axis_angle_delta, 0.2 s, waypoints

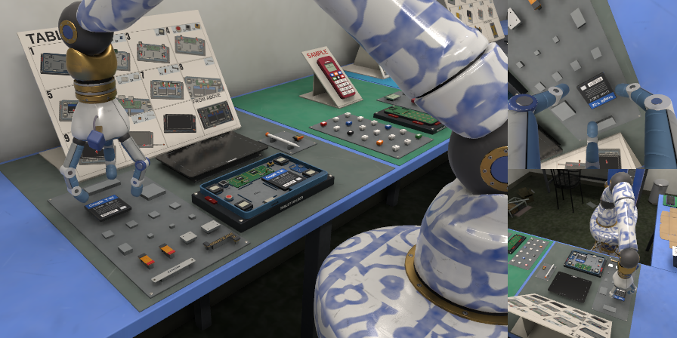R 574 209 53, 0 2 -100, 87 50 1, 78, tips 0 -47 146, 40 23 147, -41 24 147. Base. Camera -84 497 419, 65 -61 -45, -68 -73 -1

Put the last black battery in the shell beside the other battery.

position: 0.3 0.1 -1.4; rotation: -0.95 0.30 0.01 0.5; gripper: 7.8; thumb: 0.0 0.0 0.0; index: 0.0 0.0 0.0; middle: 0.0 0.0 0.0
base: 0.0 0.0 0.0
